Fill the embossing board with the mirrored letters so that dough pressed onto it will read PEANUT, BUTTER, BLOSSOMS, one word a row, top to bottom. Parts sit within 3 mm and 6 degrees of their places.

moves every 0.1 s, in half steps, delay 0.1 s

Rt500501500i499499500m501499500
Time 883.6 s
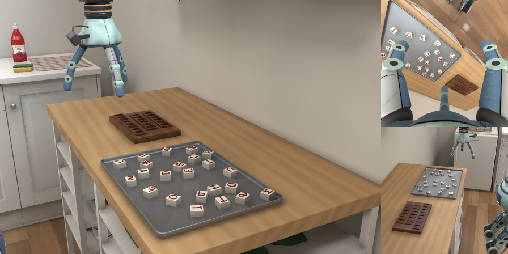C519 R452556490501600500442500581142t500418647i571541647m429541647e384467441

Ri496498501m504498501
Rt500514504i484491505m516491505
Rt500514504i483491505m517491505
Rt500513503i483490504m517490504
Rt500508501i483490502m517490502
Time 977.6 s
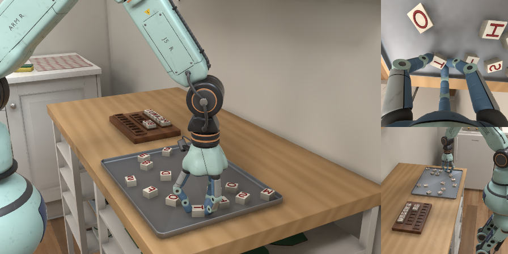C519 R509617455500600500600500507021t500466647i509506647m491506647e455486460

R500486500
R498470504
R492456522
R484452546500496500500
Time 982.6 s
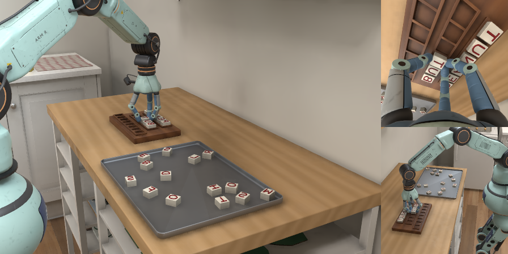C519 R464612600500600500589500545020t500466647i508505646m492506647e430508531

hold
Rt500494500i503501500m497501500
hold
Rt500494500i503502500m497502500
Rt500494500i502502500m497502500
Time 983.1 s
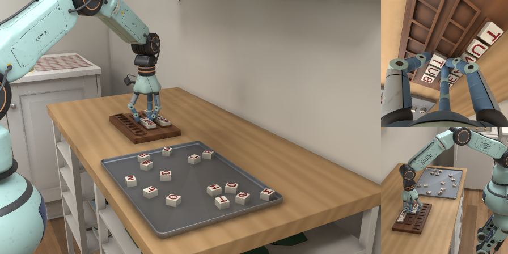C519 R464612600500600500589500545027t500460647i510506646m489507647e430508531

Rt500498500i503502500m498501500
hold
Rt500502500m499500500
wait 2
R501486502
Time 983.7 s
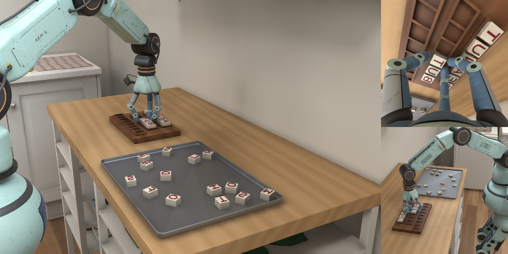C519 R464612600500600500589500545032t500459647i513508646m487508647e430508531

R503472498500502500500i500499500
R510464479500508500500
R518464455500514500500
R530476428500524500500
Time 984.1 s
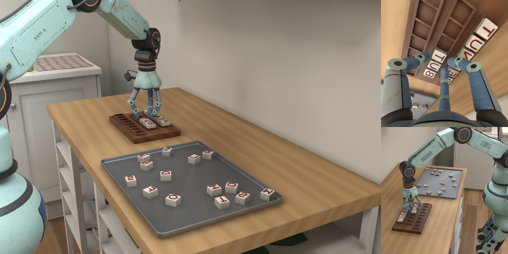C519 R465607598500600500590500543032t500459647i513508646m487508647e430505529

R539492406498532501500
R544500388498538501500
R548500376500542500500
R550500370500542500500
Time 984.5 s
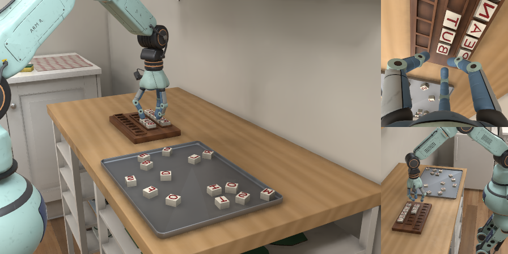C519 R475604575500600501599500517031t500459647i513507646m487508647e434491513

R549500373498542501500
R550500375497542499500
R550500375497542499500
R551500372498542501500
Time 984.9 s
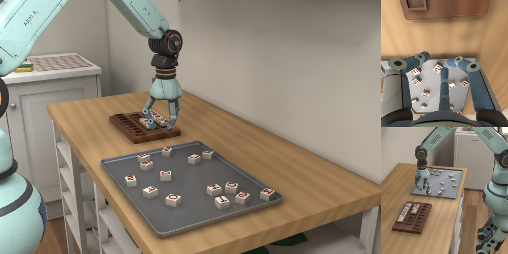C519 R486604547500600501599500484031t500459647i513507646m487508647e438484499

R552500374498542501500
R550500375497542499500
R551500372497542499500
R550500375497542499500
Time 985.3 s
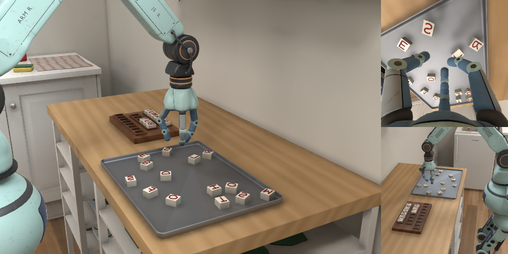C519 R496604522499600501590501457031t500459647i513507646m487508647e441481489

R551500376497542499500
R552500374499542498500
R550502375499542498500
R550506378497542499500
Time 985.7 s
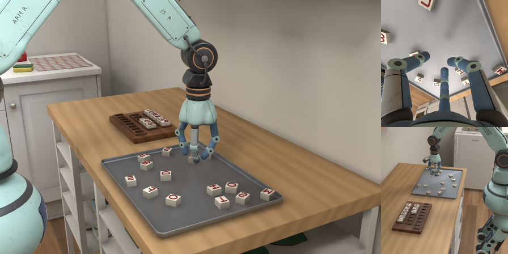C519 R509604490500600501569501427031t500459647i513507646m487508647e448482474

R548512383498540501500
R541520402498532501500
R531524423497526499500
R521524448499518498500
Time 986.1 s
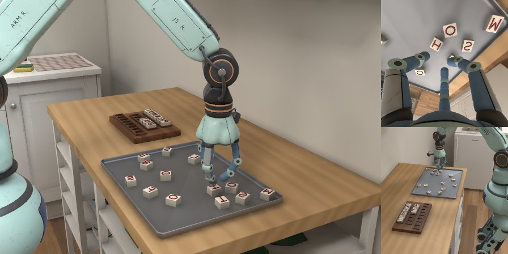C519 R518607466499600501546501411031t500459647i513507646m487508647e455487464

R513522468499510498500
R506516484
R502508496499502498500
R501504502
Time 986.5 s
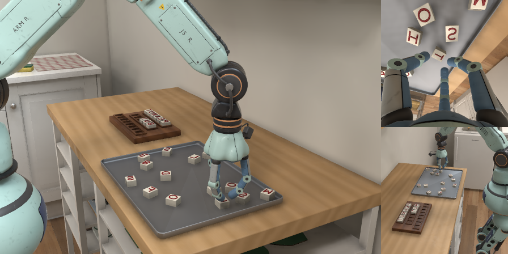C519 R521611460500600501540501408031t500459647i513507646m487508647e457489462

hold
R500502500
hold
hold
hold
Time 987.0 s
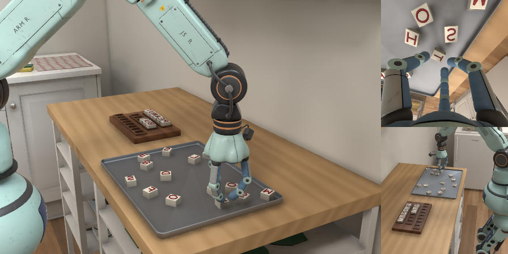C519 R521612460500600500539500408031t500459647i513507646m487508647e457489462

R501508502
R501518502
R501522502
R501518502500498500500
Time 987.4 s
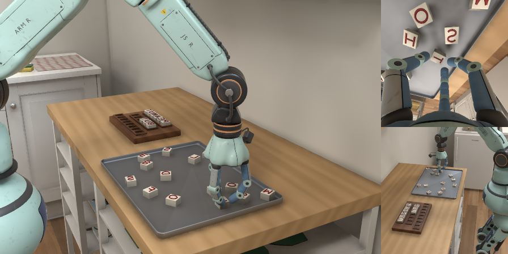C519 R521615460500600500539500408031t500459647i513507646m487508647e459491462

R500514500
R500510500
hold
hold
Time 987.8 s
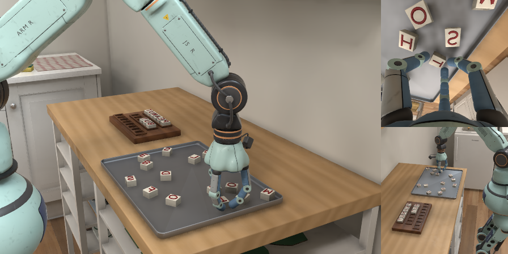C519 R521617460500600500540500408031t500459647i513507646m487508647e460492462

hold
Rt500506500i497499500m502498500
hold
Rt500506500i497498500m503498500
Ri498498500m503499500
Rt500504500i498498500
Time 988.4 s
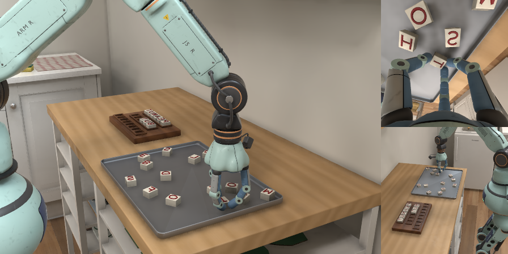C519 R521617460500600500540500408025t500464647i510507646m489506647e460492462

Rt500505499i498498500m503499500
Rt500506499m502498500
Rt500507498i498497500m502497500
Ri498496499m503495498
Ri497495499m503494497
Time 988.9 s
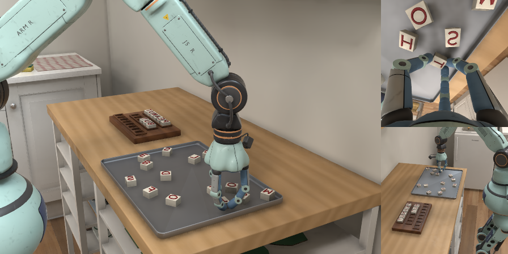C519 R521617460500600500540500408022t500466647i510507648m490507648e460492462

Ri497494497
hold
R500498500
R500486500
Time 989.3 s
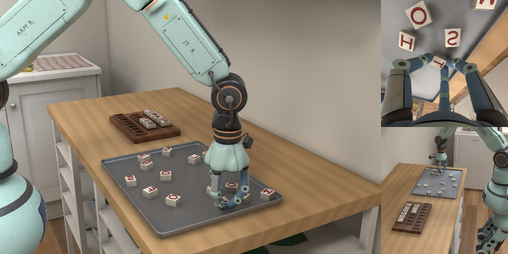C519 R521617460500600500540500408021t500466647i509505647m491505647e460492462

R498472504
R491458520500494500500
R482450542500486500500
R471456569500478500500
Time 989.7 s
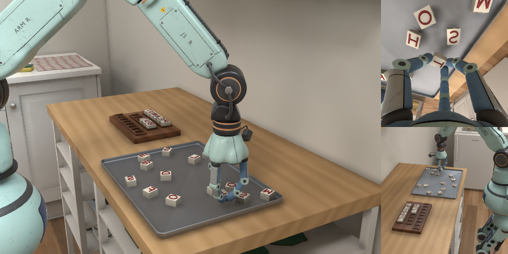C519 R520610463500600500543500410021t500465647i509505647m491505647e455487464

R463466590498472501500
R457482604499466503500
R452494617501462502500
R451500620503462501500
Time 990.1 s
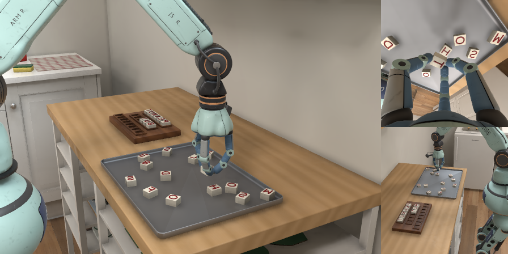C519 R511604484500600499563500422021t500465647i509505647m491505647e447482475

R449500621501462502500
R451500620501460502500
R451500620503460501500
R451500620503462501500
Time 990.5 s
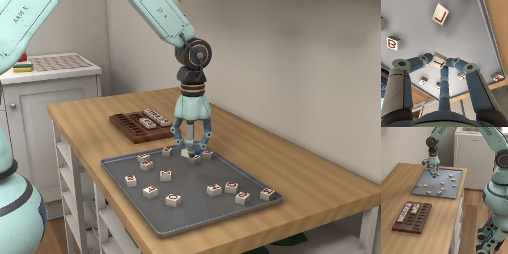C519 R500604511500600499583500445021t500465647i509505647m491505647e442481486

R451500620501462502500
R450500622501460502500
R451502620503460501500
R453502619503462501500
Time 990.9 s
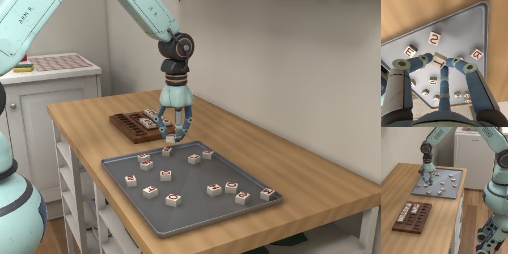C519 R489604538500600499596500472021t500465647i509505647m491505647e438483499

R453500619500462500500
R452500621502460499500
R451500620503462501500
R451500620501462502500
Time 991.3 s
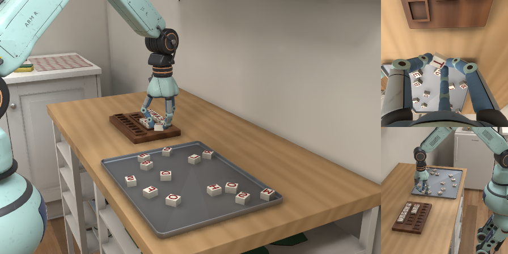C519 R479604561500600499600500498021t500465647i509505647m491505647e435488509

R453500619501462502500
R453502616503462501500
R454506613503464501500
R463510593503470501500
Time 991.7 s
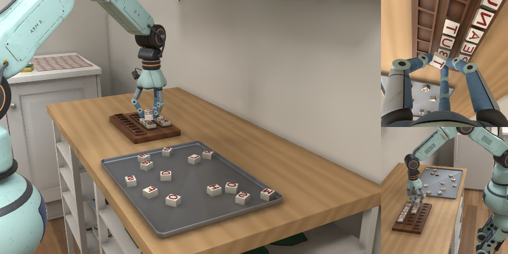C519 R468604588500600499596500527021t500465647i509505647m491505647e431498523

R469512574503476501500
R479508549502484499500
R488506529500490500500
R495504515
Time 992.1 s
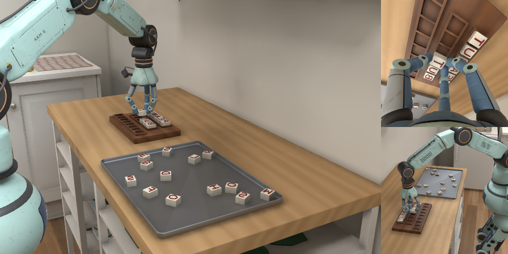C519 R461606605500600500589500545021t500465647i509505647m491505647e427509533

R500506504503498501500
R500504500
hold
R500502500
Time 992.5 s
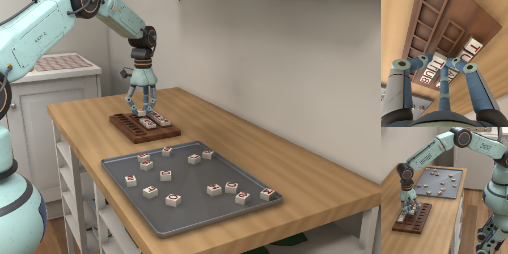C519 R460607606500600500588500547021t500465647i509505647m491505647e427510533

hold
hold
hold
R503500501
R503504501500498500500
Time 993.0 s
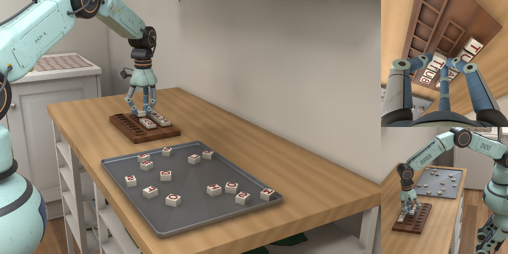C519 R460607606500600501588500547021t500465647i509505647m491505647e428510533

R503510501
R500514500
R500514500
R500514500
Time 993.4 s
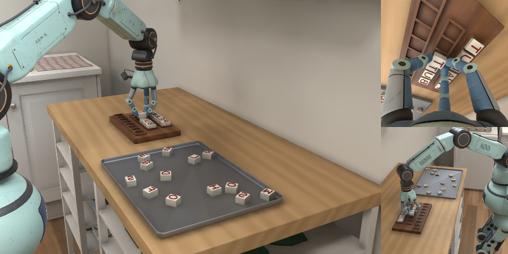C519 R461609606500600500588500548021t500465647i509505647m491505647e428511534

R500514500
R500510500
hold
R500502500
